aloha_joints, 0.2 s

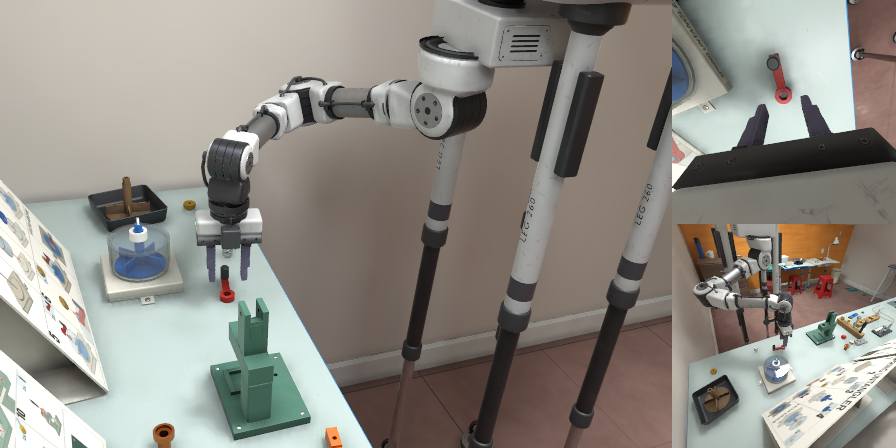R joints 69 75 -97 125 74 -93 155, 624 -29 56, 1 0 -100, -99 14 -1, 46. Torso joints 645. Base. Camera 870 985 743, -36 -80 -48, -93 36 8
[1.205, 1.314, -1.689, 2.188, 1.289, -1.619, 2.698, 0.42, 0.645, 0.000, 0.000, 0.000]

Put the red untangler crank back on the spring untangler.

[1.212, 1.281, -1.740, 2.163, 1.233, -1.590, 2.689, 0.42, 0.645, 0.000, 0.000, 0.000]
